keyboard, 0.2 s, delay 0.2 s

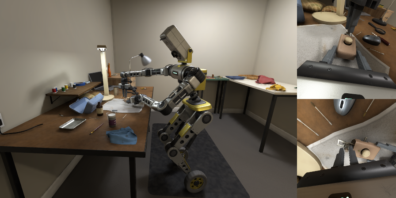R -237 365 1385, -1 100 -1, 91 0 -41, 16. L -171 392 1304, -59 34 74, 78 0 62, 60. Base. Camera 424, 0 28 96, 100 0 0

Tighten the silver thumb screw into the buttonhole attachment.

R> s1 q26 L> x15
